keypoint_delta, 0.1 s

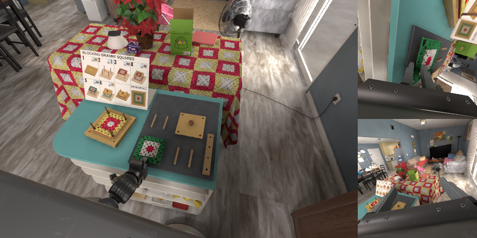R 520 182 210, -25 7 97, 96 -6 26, 110. L -162 751 331, 17 62 76, 13 -78 61, 19. Base. Camera 1584, 0 79 62, 100 0 0

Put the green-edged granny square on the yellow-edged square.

R500500500 L503500510500501499500500499 B500500500
